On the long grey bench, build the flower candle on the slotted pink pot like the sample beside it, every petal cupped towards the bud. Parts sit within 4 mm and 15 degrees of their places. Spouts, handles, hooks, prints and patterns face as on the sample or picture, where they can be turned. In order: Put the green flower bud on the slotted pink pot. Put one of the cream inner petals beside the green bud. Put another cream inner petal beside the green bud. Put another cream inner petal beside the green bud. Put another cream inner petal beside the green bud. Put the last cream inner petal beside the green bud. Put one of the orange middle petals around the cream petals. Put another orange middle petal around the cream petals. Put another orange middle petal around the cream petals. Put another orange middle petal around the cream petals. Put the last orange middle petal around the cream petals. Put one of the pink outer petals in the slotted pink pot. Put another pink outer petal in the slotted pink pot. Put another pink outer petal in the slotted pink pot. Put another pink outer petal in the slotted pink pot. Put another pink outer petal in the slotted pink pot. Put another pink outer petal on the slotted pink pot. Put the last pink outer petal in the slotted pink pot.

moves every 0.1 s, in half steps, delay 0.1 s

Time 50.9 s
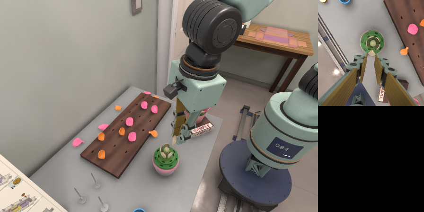C543 R523615338493600499459498591021e616459376

R494548499
R496522501
R497508500500500500500
hold
hold
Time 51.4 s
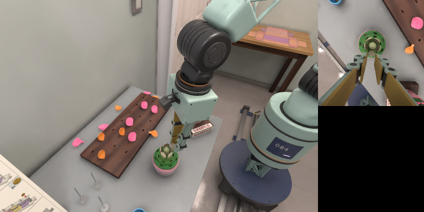C543 R522624338494600499467499594021e610463374

R500500500
R500506500
R499512498502498499500
R499514498
R499510498
R500508500502500499500
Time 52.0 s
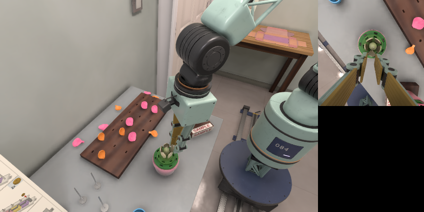C543 R522626337494600499466499594021e609464373

R497508500502500496500
R497506500503500495500
R497502500503500495500
R499502498
hold
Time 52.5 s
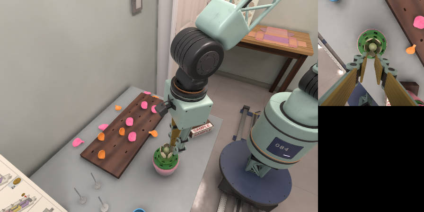C543 R521627337497600501466498594021e606466371

hold
hold
R500500500500500500507
hold
hold
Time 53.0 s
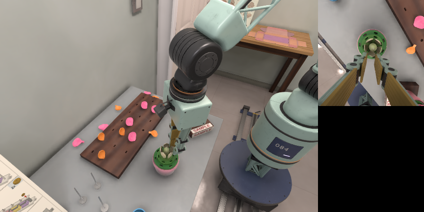C543 R521627337498600502466498594022e605466371

hold
hold
hold
R504484502
R507466502499502498510
R511440504499504498500
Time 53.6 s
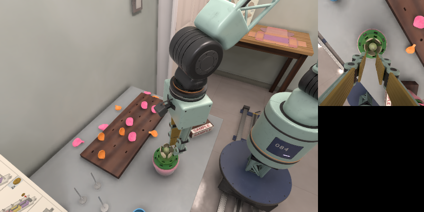C543 R521625337498600502466498594028e606465371

R511432507499508498500
R501448517499516498500
R486482533499524496500
R466524556498534491500
R454552579498542491500
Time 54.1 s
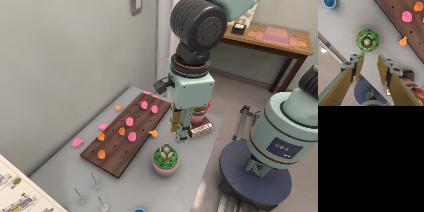C543 R521614342500600500480500598038e612461376

R444574593498546491500
R444580593499548493500
R446580589501546494500
R451578579502542493500
R466574556503536495500
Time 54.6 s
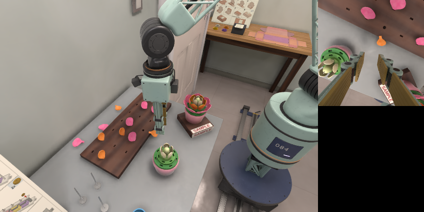C543 R507633365508600496522502598038e591472385

R480568532503528497500
R493552511504516502500
R498536504
R502518499
R500504500501500502500
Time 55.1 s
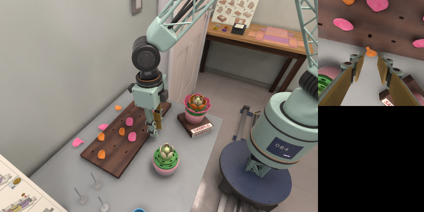C543 R503647371510599496538500592038e579481388

hold
hold
R500506500
R500514500
R500522500
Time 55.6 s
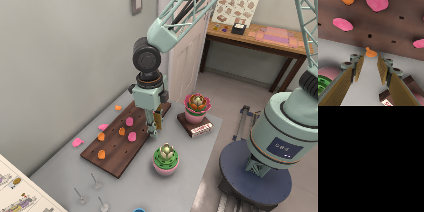C543 R503648371510599496538499592038e578482388

R500526500
R500522500
R500514500
R500504500
hold
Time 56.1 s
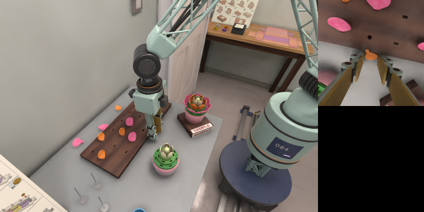C543 R503653371510599496538499592038e576484387

hold
hold
R500500500
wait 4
R500498500
R500498500500500500494
hold
hold
hold
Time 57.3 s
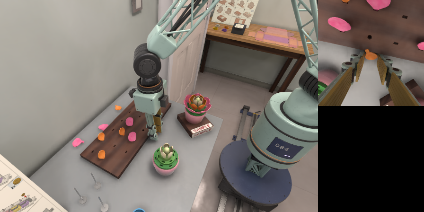C543 R503652371510599496538500592033e576483387

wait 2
R501490494
R501478492
R495470494
R483472501
R460476515
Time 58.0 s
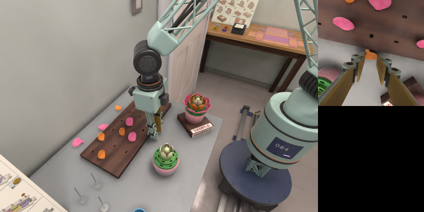C543 R503648370510599497538500592033e578482387

R446480529
R449490529
R465500521
R482510510
R493518504
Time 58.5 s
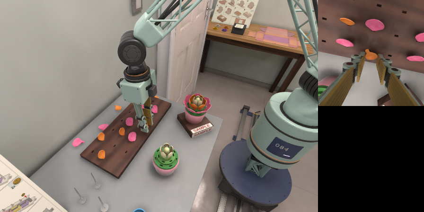C543 R492644375511599496538500592033e574485390

R500514500
R502506499
hold
hold
R500500500500500500506
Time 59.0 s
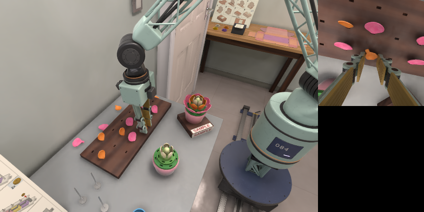C543 R491647376510599496538500592033e572486390

hold
hold
hold
hold
hold
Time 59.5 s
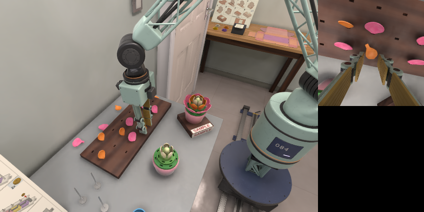C543 R491647376510599496538500592039e572486390

R500498500
R500488500
R500476500500498500516
R501470502500490503500
R501474502499476506500
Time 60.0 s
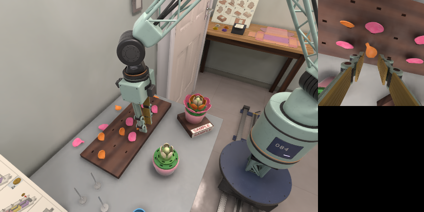C543 R491643376510599496537500593041e574485390

R503482503499458508493
R502492506500442510500
R504498507503440510500
R504500505503448510500
R503506500502466506500
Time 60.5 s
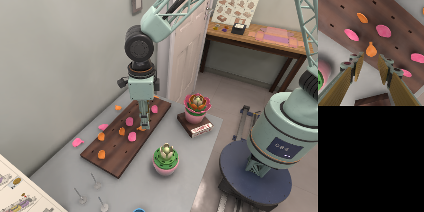C543 R492640377502600499494501600039e579480390

R500512500501482504500
R500512500
hold
hold
R500506500
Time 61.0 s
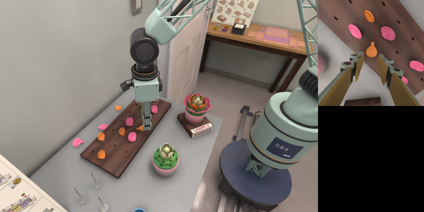C543 R492642377500600500482500598039e580479390

R500512500500498500500
R500520500
R500522500
R498520501
R498514501
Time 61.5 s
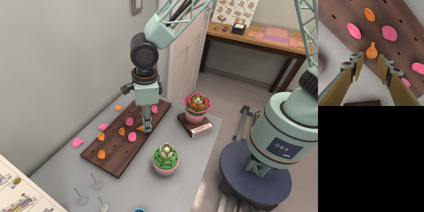C543 R492647377500600500481500598039e578482389

R500506500
hold
hold
hold
R500502500
hold
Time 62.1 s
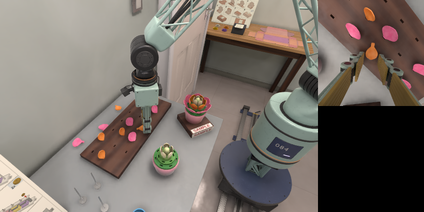C543 R492648377500600500481500598039e577482389

hold
hold
R500500500500500500493
hold
hold
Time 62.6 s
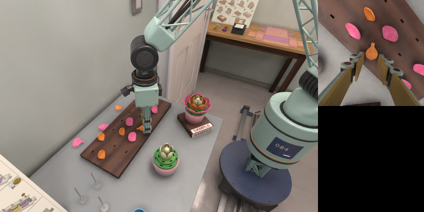C543 R492648377500600500481500598039e577482389

hold
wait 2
R500488500
R502476499500504497500
R508472491499516496500
R516482482498530494500
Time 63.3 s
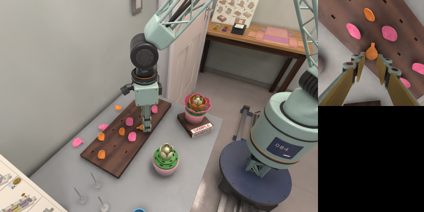C543 R493645377501600500484500599033e579481389

R536496462498544491500
R549508446497554490500
R555514441497556487500
R549516449497552487500
R530522465498544488500
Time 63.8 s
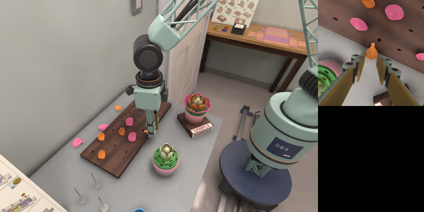C543 R503645366508600497527501596033e581480384

R510526484498534488500
R496526498498518491500
R490522503497506497500
R495514504
hold
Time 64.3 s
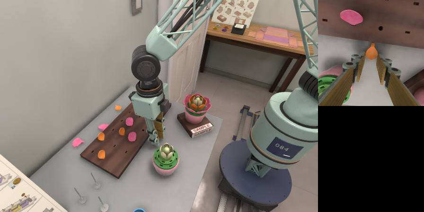C543 R505650363513599494546499589033e576483383

hold
hold
R496500501
R494502502
hold
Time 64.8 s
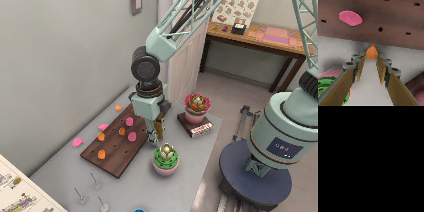C543 R504651363512599494546500589033e576484384

R498500501
R496494501
R494492502
R494490502
R493490504
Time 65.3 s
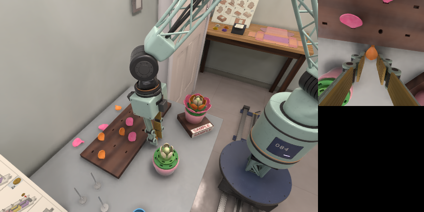C543 R504650363513599494546500589033e576484384

R493490504
R491490505
R491490505
R489492506
R489494506
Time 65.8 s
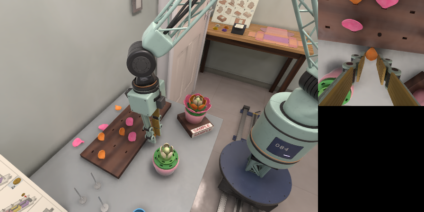C543 R502648364513599494546500589033e576484385

R489494506
R487496506
R487498506
R491500505
hold
